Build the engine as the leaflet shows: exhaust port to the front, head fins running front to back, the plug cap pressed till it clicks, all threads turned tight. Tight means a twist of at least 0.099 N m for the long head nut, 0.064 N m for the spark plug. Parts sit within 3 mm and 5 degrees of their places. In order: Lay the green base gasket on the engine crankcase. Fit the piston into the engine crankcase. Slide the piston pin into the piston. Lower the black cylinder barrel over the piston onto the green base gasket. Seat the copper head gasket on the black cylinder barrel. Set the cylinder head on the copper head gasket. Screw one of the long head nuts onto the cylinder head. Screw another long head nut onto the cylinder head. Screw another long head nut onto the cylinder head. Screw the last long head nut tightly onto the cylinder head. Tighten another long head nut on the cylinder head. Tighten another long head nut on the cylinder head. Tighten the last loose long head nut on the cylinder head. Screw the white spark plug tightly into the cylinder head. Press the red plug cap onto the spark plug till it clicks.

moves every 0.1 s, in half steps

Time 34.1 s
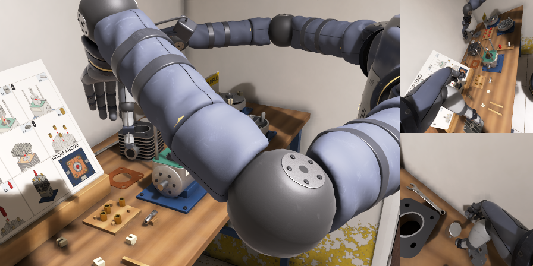C525 R458619562500600500408500540065t515507625i521587626m504587625r487588622l472589609e560569568 L470574414500600500529500404096t515512623i521394624m504394625r487393622l472396602e520558333

R499514502
R499524502
R499534504
R499540504498498499500
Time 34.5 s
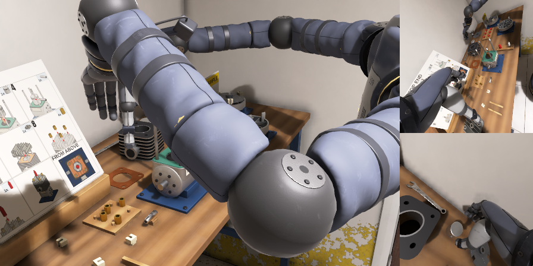C525 R458623563500600500408500540065t515507625i521587626m504587625r487588622l472589609e560571567 L470573413500600500529500404096t515512623i521394624m504394625r487393622l472396602e520558333

R499544504
R499540502
R500536500
R500528500
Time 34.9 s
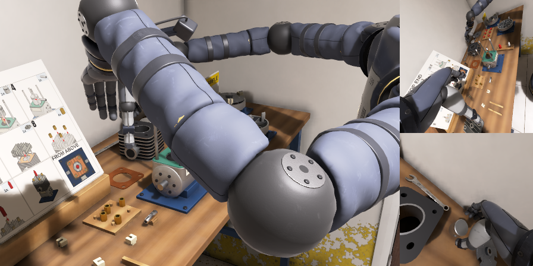C525 R458631563500600500408500539065t515507625i521587626m504587625r487588622l472589609e560575567 L470573414500600500529500404096t515512623i521394624m504394625r487393622l472396602e520558333

R500524500
R500516500
R500510500
hold
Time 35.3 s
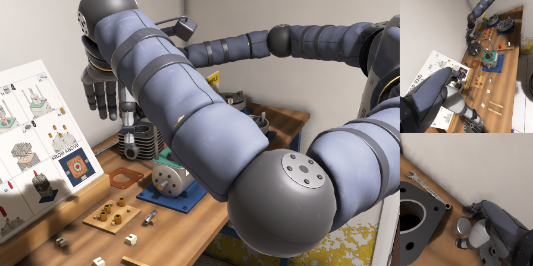C525 R458635563500600499408500539065t515507625i521587626m504587625r487588622l472589609e560576566 L470574414500600500529500404096t515512623i521394624m504394625r487393622l472396602e520558333

hold
hold
Rt500508500i500492500m500492500r500492500l501492500
Rt500511500i500489500m500488500r500488500l501488500
Rt500511500i500489500m500488500r500488500l500489500
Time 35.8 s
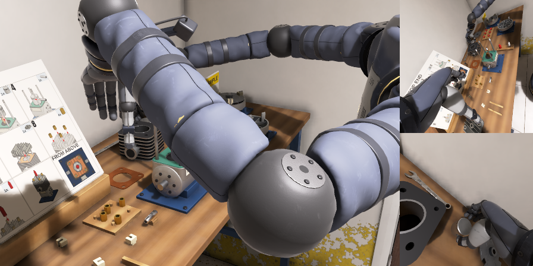C525 R458635563500600499408500539048t515515625i521578626m504578625r487578622l473579609e560576566 L470573413500600500529500404096t515512623i521394624m504394625r487393622l472396602e520558333

Rt500510500m500495500r500495500l500497500
Rt500503500i500494500m500495500r500495500l500496500
Ri500497500m500499500r500495500l500495500
Rt501510498i500493499m500497499
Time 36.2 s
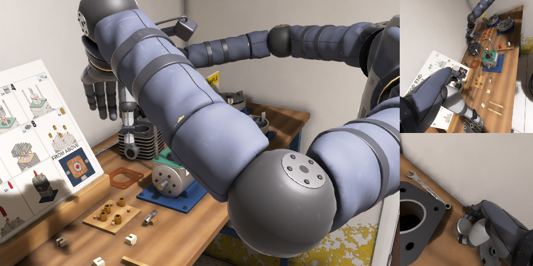C525 R458635563500600500408500539042t515517625i521574626m504574625r487571622l473573610e560576566 L470573413500600500529500404096t515512623i521394624m504394625r487393622l472396602e520558333

Rt501519496i500491498m500496499
Rt501520495i500490497m500495498
Rt501522495i499486497m500492498r500497500l500497500
Rt502520495m500491498r500496500l500496500
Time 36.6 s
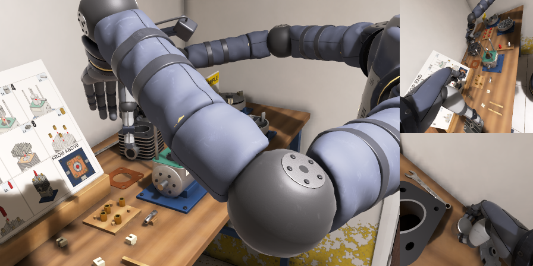C525 R458635563500600500408500539039t515520624i521574625m504574625r487569622l472571610e560576566 L470574414500600500529500404096t515512623i521394624m504394625r487393622l472396602e520558333

hold
hold
Rr501506500l501508500
Rt501521495r501509502
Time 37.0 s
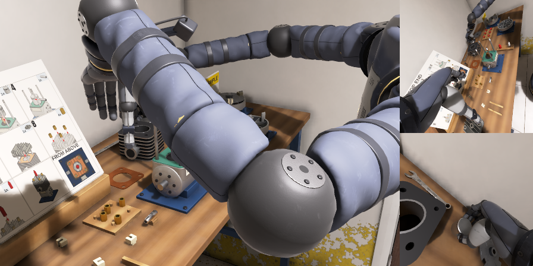C525 R458635563500600500408500539039t515519624i521574625m504573625r488570622l473573610e560576566 L470573414500600500529500404096t515512623i521394624m504394625r487393622l472396602e520558333

Rr501509502l501508500
Rr500509501l501508499
Rr499509501l500508499
Rr499509501l499508499
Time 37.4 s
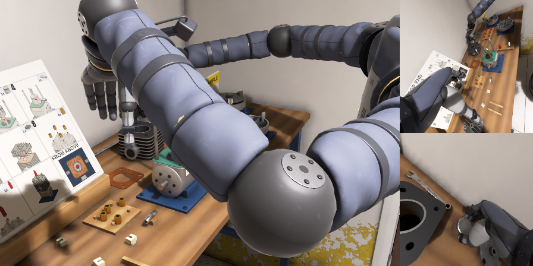C525 R458635563500600500408500539039t515519624i521573625m504573625r488582624l473583609e560576566 L470573414500600500529500404096t515512623i521394624m504394625r487393622l472396602e520558333

Rr499509500l498508499
Rr499509500l498508498
Rr499509499l498508498
Rr499509499l498508498
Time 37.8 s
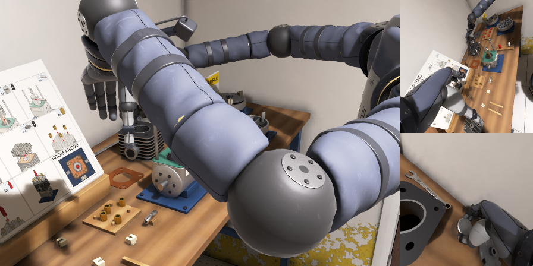C525 R458635563500600500408500539039t515520624i521574625m503573625r487593624l471593607e560576566 L470574413500600500529500404096t515512623i521394624m504394625r487393622l472396602e520558333

Rr499509499l498507497
hold
hold
R500500500
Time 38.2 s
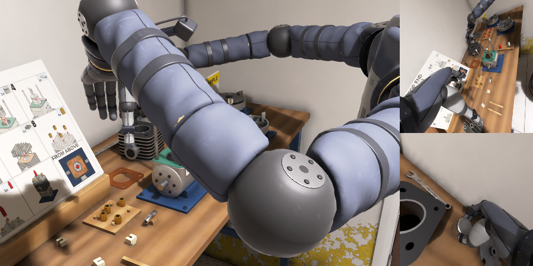C525 R458635563500600500408500539039t515520624i521574625m503573625r486601623l469599604e560576566 L470574413500600500529500404096t515512623i521394624m504394625r487393622l472396602e520558333

R500496500
R501486498
R503472497
R505456491500496500500
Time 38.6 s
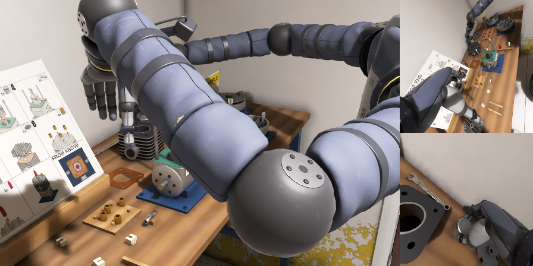C525 R458631563500600500408500539039t515520624i521574625m503573625r486601623l469599604e560575567 L470574414500600500529500404096t515512623i521394624m504394625r487393622l472396602e520558333

R507440483500492500500
R510426470500484500500
R514418456500478500500
R519420443500470500500
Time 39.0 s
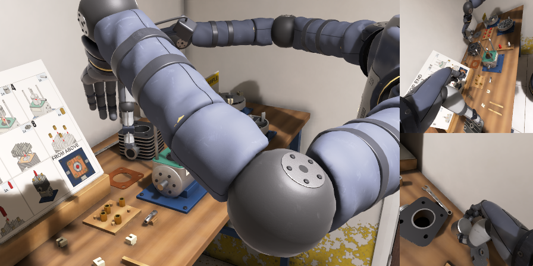C525 R460614555500600500404500526039t515520624i521574625m503573625r486601623l469599604e562570569 L470574414500600500529500404096t515512623i521394624m504394625r487393622l472396602e520558333

R524424434500466500500e512464509
R527428422500462500500e508466508
R529434417498458499500e502470501
R529440415499456498500
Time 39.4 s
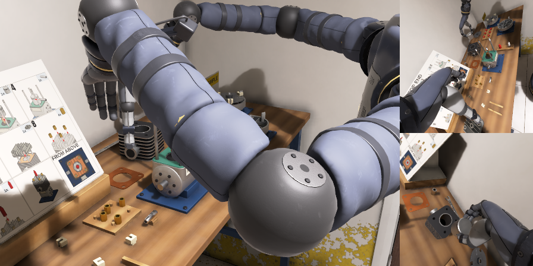C525 R466599539500600500400500497039t515520624i521574625m503573625r486601623l469599604e564564570 L470574413500600500529500404096t515512623i521394624m504394625r487393622l472396602e520558333

R527438414501456498500
R528436412500454500500
R530438413498454499500
R530440413498456499500
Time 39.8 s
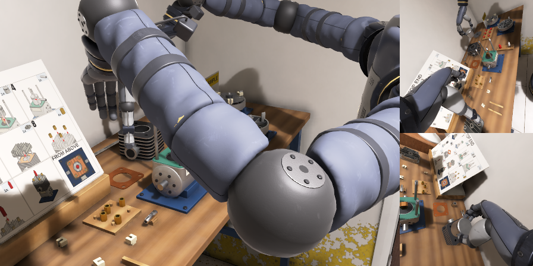C525 R473585520500600500407500464039t515520624i521574625m503573625r486601623l469599604e562560568 L470573414500600500529500404096t515512623i521394624m504394625r487393622l472396602e520558333

R530442413498456499500
R530450411500454500500e469474475
R531464407500452500500e468476473
R532484403498452499500
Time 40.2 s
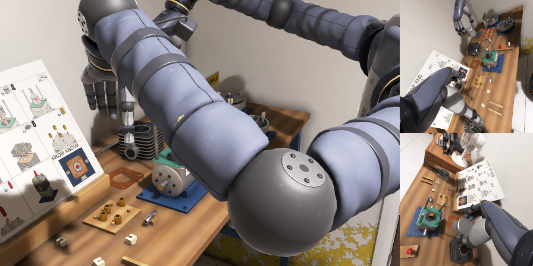C525 R479576500500600500425500434039t515520624i521574625m503573625r486601623l469599604e556555564 L470573414500600500529500404096t515512623i521394624m504394625r487393622l472396602e520558333

R532500403499452498500
R530514413501456498500
R524520426500462500500
R518520449498472499500
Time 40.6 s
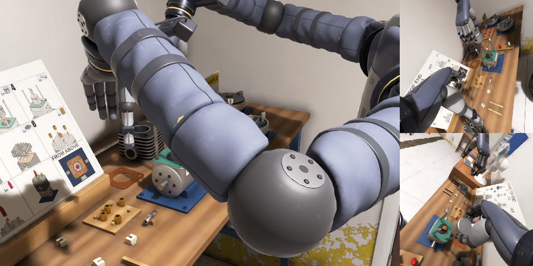C525 R485578482501600501449501414039t515520624i521574625m503573625r486601623l469599604e548557557 L470574413500600500529500404096t515512623i521394624m504394625r487393622l472396602e520558333

R513512468498484499500
R506506485500492500500
R501504496500498500500
hold
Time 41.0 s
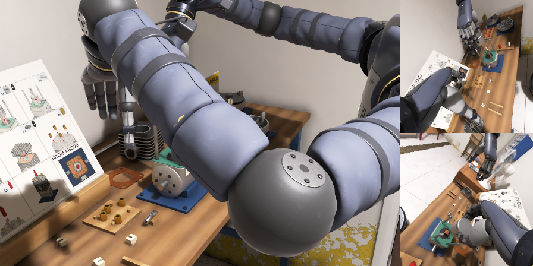C525 R486580479501600500454501411039t515520624i521574625m503573625r486601623l469599604e546559555 L470574413500600500529500404096t515512623i521394624m504394625r487393622l472396602e520558333

hold
R502504501499500502500
R502508501
R502518501498502501500
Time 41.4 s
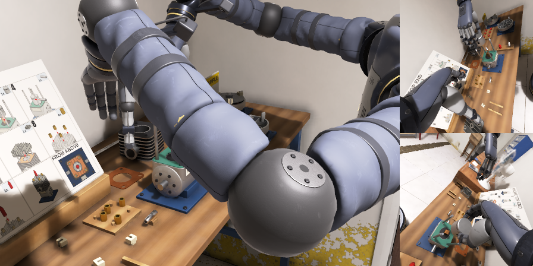C525 R486581479500600500454500411039t515520624i521574625m503573625r486601623l469599604e547559556 L470573413500600500529500404096t515512623i521394624m504394625r487393622l472396602e520558333

R502528501497502503500
R502542501e510514511
R502550501e505514505
R502554501e506518508
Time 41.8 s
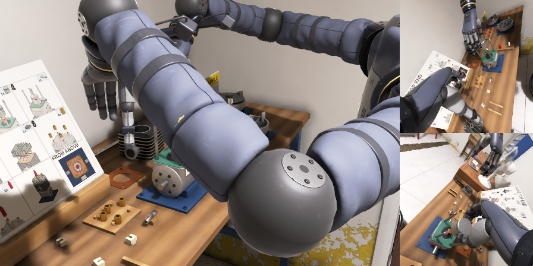C525 R486590479499600499453499412039t515520624i521574625m503573625r486601623l469599604e548563557 L470574413500600500529500404096t515512623i521394624m504394625r487393622l472396602e520558333

R500554500
R500550500
R502548501
R500540500
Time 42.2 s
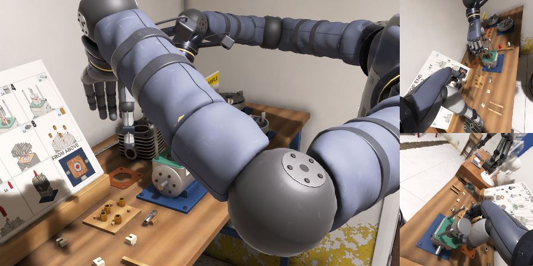C525 R486600479499600499453499412039t515520624i521574625m503573625r486601623l469599604e549569559 L470574414500600500529500404096t515512623i521394624m504394625r487393622l472396602e520558333

R500534500
R500528500
R502524501
R502520501
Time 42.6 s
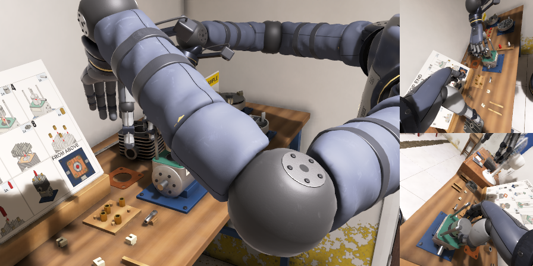C525 R486606479499600499453498412039t515520624i521574625m503573625r486601623l469599604e550572559 L470574413500600500529500404096t515512623i521394624m504394625r487393622l472396602e520558333

R500520500
R500518500
R500516500
R502514501r500509497l498507496
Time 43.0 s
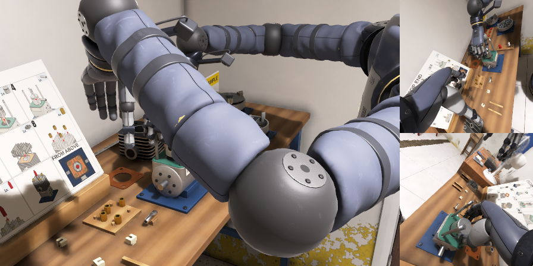C525 R486609479498600499453498412039t515519624i521573625m503573625r486602623l469599604e550573559 L470573413500600501529501404096t515512623i521394624m504394625r487393622l472396602e520558333

R501512502r500509497
Rr500509497l498507496
Rr499509496l498507496
Ri499488498r498509496l498507496
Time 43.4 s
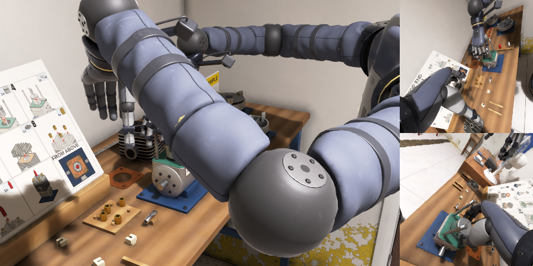C525 R486609479498600499453498412039t515519624i521573626m503573625r486616618l466610598e550574559 L470573413500600501529500404096t515512623i521394624m504394625r487393622l472396602e520558333

Rr497509496l498506495
Rt499495500i500507500m500506500r498509495l499504497
Rt497483500i500509501m500508501r498508495l499503497
Ri500509500m501509501r499508495l499504496
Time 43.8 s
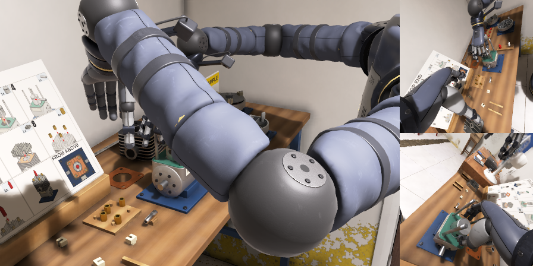C525 R486610479498600499453498412055t513510624i520581626m503580626r483628611l464615594e550574559 L470573413500600501529500404096t515512623i521394624m504394625r487393622l472396602e520558333

R500504500t498485499i500509500m500508501r499508494l499502498
R500504500t500494499i500508499m500507499r500508494l499504496
Rt500499500i500507499m499506499r501508494l499504496
Rt500502500m500505499r501507493
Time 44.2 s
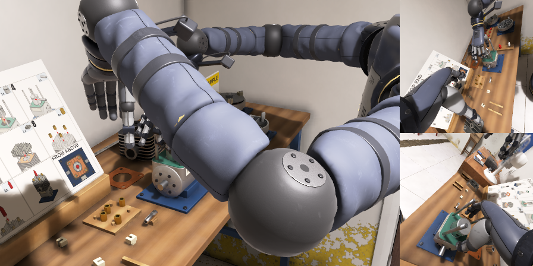C525 R486610479499600499453498412073t512502624i521590625m503588625r484638604l463620589e550574559 L470573413500600500529500404096t515512623i521394624m504394625r487393622l472396602e520558333

Rt500503501i500501500m500503500r500507493l499503497
Rr499507493l499502497
Rr499503497l499502497
Rr499501499l499502497
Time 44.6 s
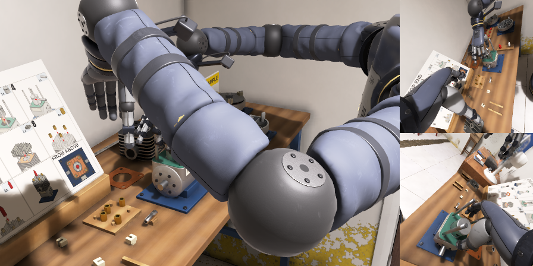C525 R486610479499600499453498412071t512504624i521590625m503590625r483645597l462622587e550574559 L470573413500600500529500404096t515512623i521394624m504394625r487393622l472396602e520558333

Rl499502497
hold
Rr500500501
R500498500t500499500
R500492500r500499501
R500482500t500498500r499502497
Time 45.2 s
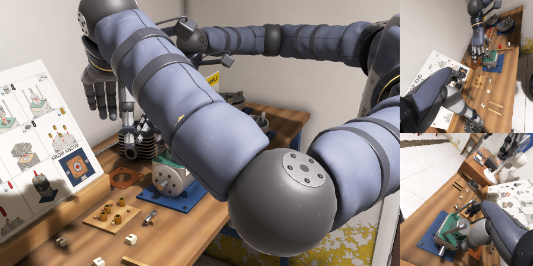C525 R486609479499600499453498412072t512503624i521590625m503590625r483645598l462621588e550574559 L470574413500600500529500404096t515512623i521394624m504394625r487393622l472396602e520558333

R502470501r500502498
R502456501t500498500r500499500e498468501
R500446500r500498502
R500438500t500498500
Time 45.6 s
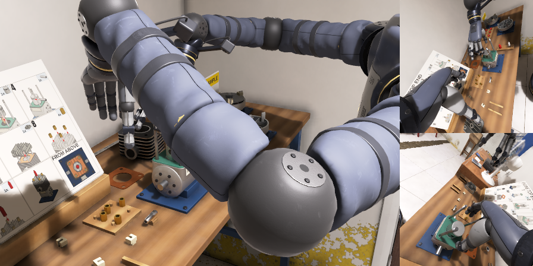C525 R486600479499600499453498412074t512501624i521590625m503590625r482645597l462621588e550569559 L470574413500600500529500404096t515512623i521394624m504394625r487393622l472396602e520558333

R500434500t500498500
R500440500t500498500
R500450500t500498500
R500466500
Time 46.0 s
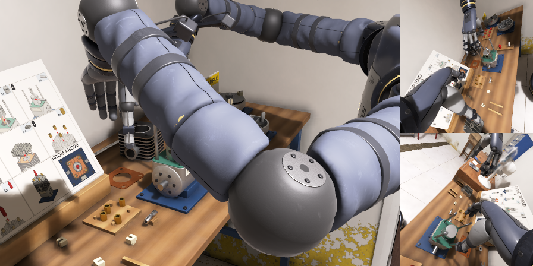C525 R486587479499600499453498412077t512498624i521590625m503590625r482645597l462621588e548563557 L470574413500600500529500404096t515512623i521394624m504394625r487393622l472396602e520558333

R500480500t500498499
R500492500t500498499
hold
hold
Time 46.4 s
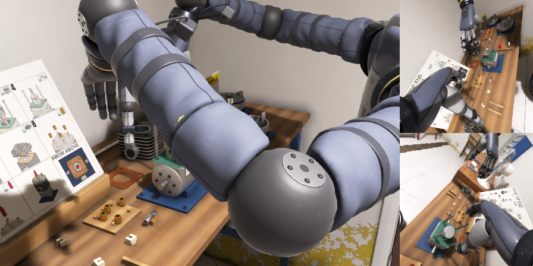C525 R486584479499600499453498412079t512496623i521590625m503590625r482645597l462621588e548561557 L470573413500600500529500404096t515512623i521394624m504394625r487393622l472396602e520558333

hold
Lm500501500
Li498500500m500515500r500508501l500501501
Li496500500m500547485r500538496l502520507
Li495500500m501555465r502563471l505552498
Lm502541453r502553450l507562471
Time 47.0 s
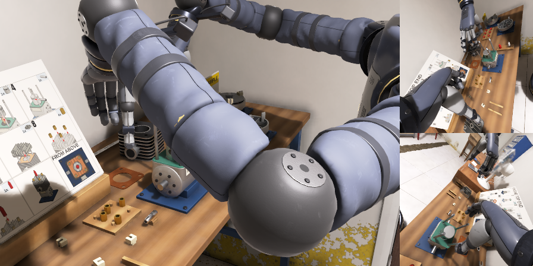C525 R486584479499600499453498412079t512496623i521590625m503590625r482645597l462622587e548561557 L470574413500600500529500404080t515512623i517394624m504440610r487435615l474421609e520558333

Li498500500m502517465r502525452l505540452
Lr501504474l502513463
Ll500500483
Lm500500498r500500498
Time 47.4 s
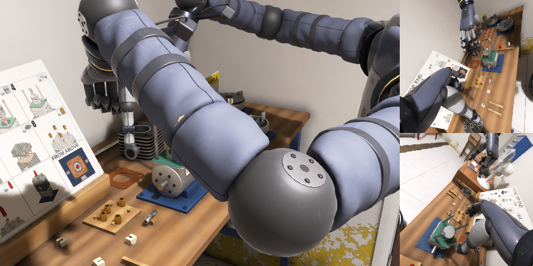C525 R486584479499600499453498412079t512496623i521590625m503590625r482645597l462622587e548561557 L470573413500600500529500404072t515512623i515395624m506457575r490460568l478462562e520558333

R500502506500502500500 L501508502501498498500t500492501i500508501m500500499r500500498l500499497
R497500518500504500500 L500518508501492496500t500488501i500511501
R494496538500510500500e518490517 L499536518503484490500t500487501i500512501
R490494560500516500500e528488526 L498554531507474483500t500487500i500513500
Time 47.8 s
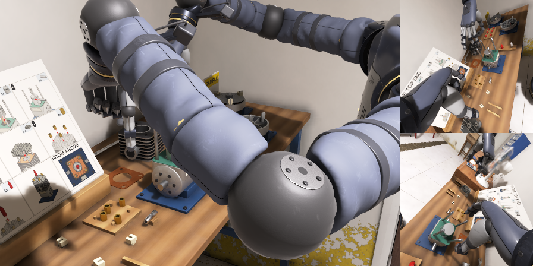C525 R486583483499600499450499414079t512496623i521590625m503590625r482645597l462622587e550561559 L470577415504600502535500406055t515501624i515406625m506456574r490460566l478461559e520559333

R487492579500522500500e533490530 L499574541510464478500t500487500i500514500l501500500
R482490597500528500500e541492534 L498588547513458475500t500487500i500512500
R482488605500530500500e541490532 L499596551517454474500t500488500i500513500
R482488607501530498500e536490526 L499598551521452475500t500490500i500512500
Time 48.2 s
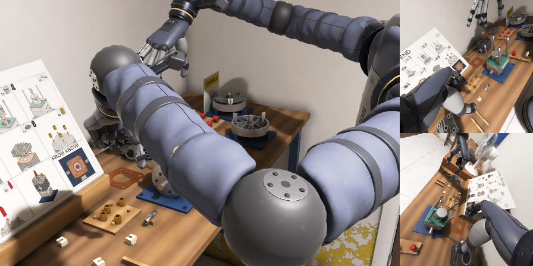C525 R482580503499600499434498425079t512496623i521590625m503590625r482645597l462622587e558560566 L470595426520597515561500421031t515485624i515422625m506456574r490460566l479461559e519565334

R482488607502530499500e532488521 L501600550523452477500t500491500i500512500
R482488607502530501500e528486518 L502600548524452480500t500491500i500504500
R482488607500530500500 L501594544526454482500t500499500i500501500
R482488607500530500500 L502582540524460486500t501493498i501509498m500500499r500500499l500500499
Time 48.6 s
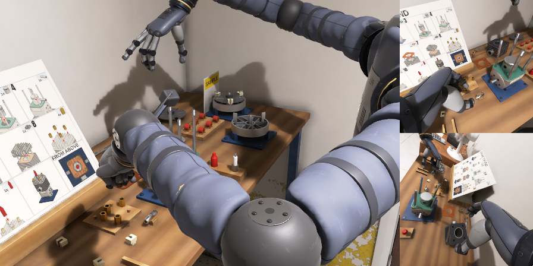C525 R478578526499600499419499442079t512496623i521590625m503590625r482645597l462622587e565558570 L470615437525588539585499447017t515476625i516431625m506457574r490460566l479461559e519573335

R482488607502530501500l499502497 L502564532519468491500t500498500i500502500m500500501r500499500l500501500
R482488605502530499500 L503544521514478495500t500492499i500506499m500500499r500500499l500500499
R482488599501528498500 L501524513507488498500t501484496i502514496m500500497r500500497l500500498
R485490587500524500500 Lt500499500i500501500m499500500r500500501l500500501
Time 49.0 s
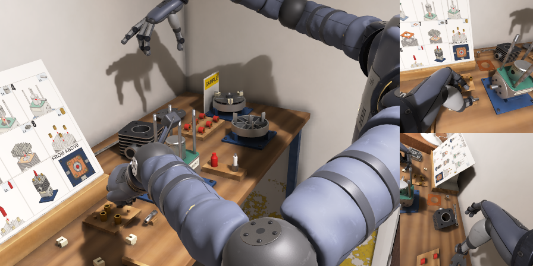C525 R474574549500600500408500461079t512496623i521590625m503590625r482645597l462622587e568557572 L471625443522582552592500462004t516467623i516441624m506457573r490460565l479461558e519579336

R488494567502518501500e502484499 Lt499506502i498493502m500500502
R492496544502512501500 Li498489503m500500502r500500502
R496498524502508501500 L501502498i499495501
Lt500501500
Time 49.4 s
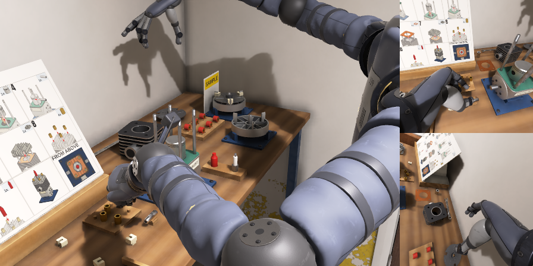C525 R472573560500600500404500471079t512496623i521590625m503590625r482645597l462622587e568555572 L471625443522582552593500462012t515472625i515434626m506457574r490460566l478461560e519579336

hold
hold
hold
L500506500
L500514500502500499500
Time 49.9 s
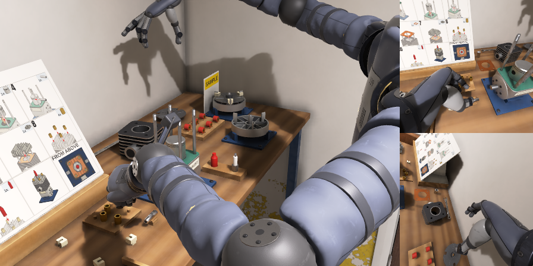C525 R472573560500600500404500471079t512496623i521590625m503590625r482645597l462622587e568555572 L471625443522582552593500462012t515472624i515434626m506457574r490460566l478461560e519579336

L502524501
L502534501
L500542500
L500544500
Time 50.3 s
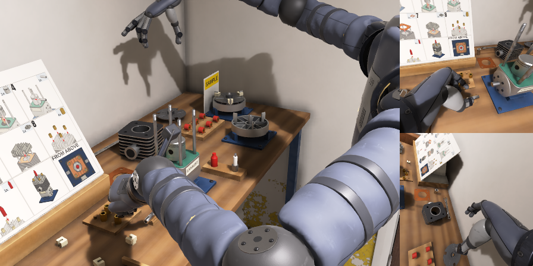C525 R472573560500600500404500471079t512496623i521590625m503590625r482645597l462622587e568555572 L471632443522582553593500462012t515472624i515434626m506457574r490460566l478461560e519582337

L502542501
L500538500502498501500
L500530500
L500522500
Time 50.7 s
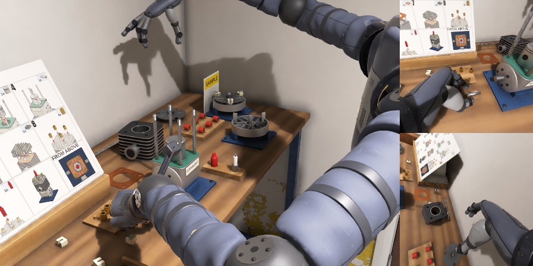C525 R472573560500600500404500471079t512496623i521590625m503590625r482645597l462622587e568555572 L471639443522581554593500463012t515472624i515434626m506457574r490460566l478461560e519586337

L500516500
L500510500
hold
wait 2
Lt500494500i500505500
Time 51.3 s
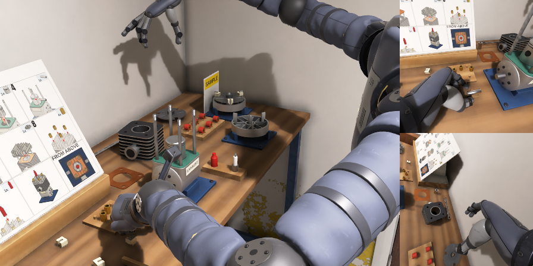C525 R472573560500600500404500471079t512496623i521590625m503590625r482645597l462622587e568555572 L471641443522581554593500463012t515472624i515434626m506457574r490460566l478461560e519587338

hold
Rt500499500 Li500506500
Lt500495500i500506500
Lt500495500i501506500
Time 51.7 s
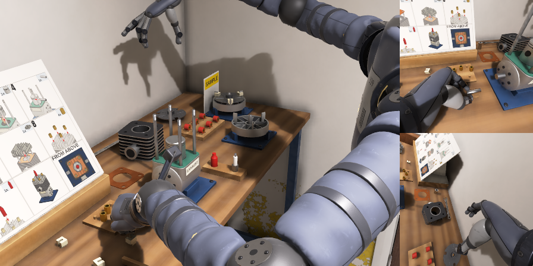C525 R472573560500600500404500471080t512495623i521590625m503590625r482645597l462622586e568555572 L471641443522581554593500463003t515466625i516440626m506457574r490460566l478461560e519587338

Rt500499500 Lt500495500
Lt501490497i502511496m500500499r500500499l501500499
L500504500t502480492i503520491m500500497r500500497l501500497
Rt499499500 Lt503472487i505528486
